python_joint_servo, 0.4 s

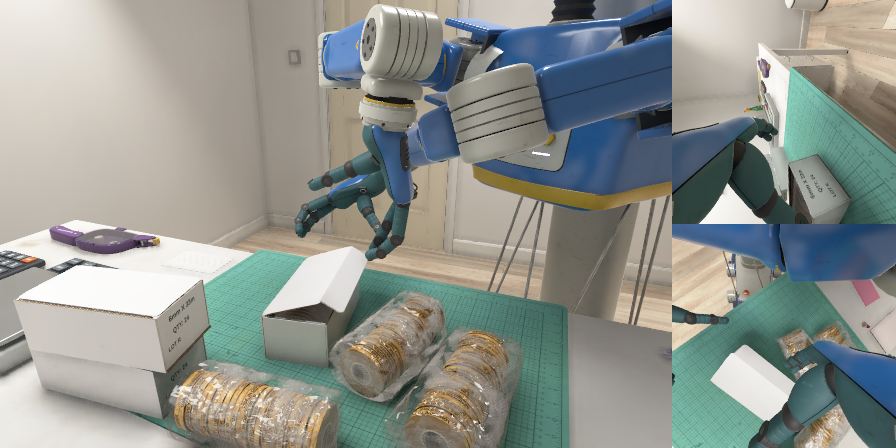R joints 93 16 -71 74 84 -99 -57, 547 65 937, 49 -55 -68, -48 48 -73, 96, tips 15 -12 123, 21 106 124, 4 106 125. L joints 84 13 -92 109 25 -104 54, 479 -85 839, 52 56 -64, -73 68 0, 96, tips 15 29 113, 21 -122 114, 4 -122 115. Torso joints 519. Camera 802 538 1124, -42 -84 -35, -89 46 -3
right.servo_j([1.630, 0.271, -1.247, 1.299, 1.475, -1.724, -0.991])
right.gripper.move(0.096)
right.move_thumb(0.015, -0.012, 0.123)
right.move_index(0.021, 0.106, 0.124)
right.move_middle(0.004, 0.106, 0.125)
left.servo_j([1.468, 0.220, -1.606, 1.901, 0.429, -1.813, 0.949])
left.gripper.move(0.096)
left.move_thumb(0.015, 0.029, 0.113)
left.move_index(0.021, -0.122, 0.114)
left.move_middle(0.004, -0.122, 0.115)
torso.move(0.519)

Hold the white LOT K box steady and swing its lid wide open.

right.servo_j([1.628, 0.260, -1.259, 1.294, 1.471, -1.729, -1.060])
left.move_thumb(0.015, 0.029, 0.114)
left.move_middle(0.004, -0.123, 0.115)
